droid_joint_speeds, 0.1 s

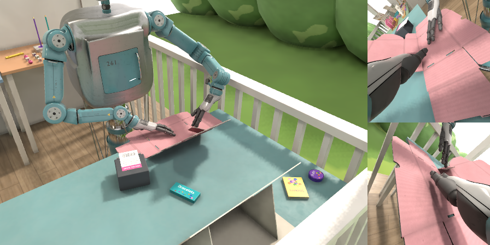R joints 22 24 -73 103 -4 -39 36, 321 47 725, 12 20 -97, 64 73 23, 29, tips 55 104 74, 27 142 95, 6 154 101. L joints 23 50 -27 95 78 -72 -61, 416 299 799, -2 10 -99, -23 97 10, 28, tips 56 -104 75, 26 -141 100, 4 -153 103. Torso joints 318. Base. Camera 1408 -536 1628, -69 48 -55, 58 81 -2

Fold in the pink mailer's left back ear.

[0.42, 0.08, -0.15, 0.03, 0.87, -0.09, -0.23, 0.85, 0.000, 0.000, 0.000, 0.000, 0.016, -0.002, 0.000, 0.000, 0.000, -0.21, 0.36, 0.26, -0.16, 0.46, -0.09, -0.62, 0.70, 0.000, 0.000, 0.000, -0.003, 0.039, 0.039, 0.009, -0.002, 0.018, 0.000, 0.000, 0.000, 0.00]
